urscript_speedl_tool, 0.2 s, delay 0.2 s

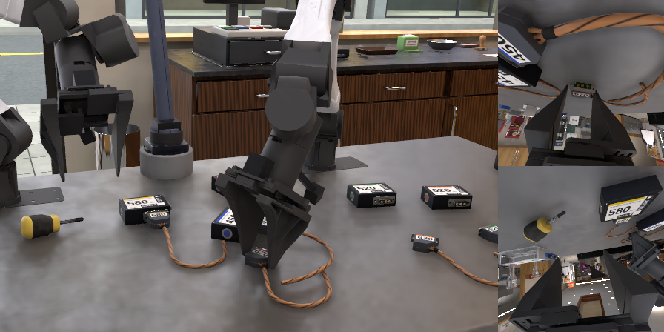R -222 297 841, 28 67 -68, 92 0 38, 75. L 29 371 738, -39 83 -39, 73 1 -68, 44. Camera 385, 1 32 95, 100 -3 0

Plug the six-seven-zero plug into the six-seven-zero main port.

speedl(in_tool([-0.008, 0.052, 0.016, -0.04, 0.40, -0.66]), a=5) # right
rq_move(0) # right
speedl(in_tool([-0.012, -0.006, -0.069, 0.01, 0.06, -0.05]), a=5) # left
rq_move(104) # left
